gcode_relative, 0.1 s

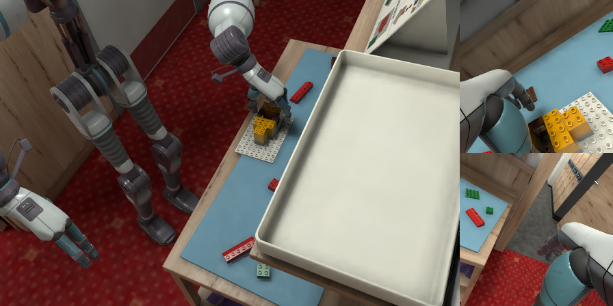R 428 -435 248, 1 1 -100, 100 1 1, 119, tips 21 -14 152, 30 130 154, 6 130 155. L 504 222 88, 3 1 -100, -97 -23 -3, 59, tips 21 -3 154, 22 -112 154, 9 -54 92. Base. Camera 1047 -470 1096, -44 40 -80, 78 62 -12

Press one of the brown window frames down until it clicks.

T2 G91 G1 X2.1 Y0.4 Z6.0 A0.4 B-1.6 C0.0 S58.8
T2 M100 (thumb) -0.1 0.1 -1.1
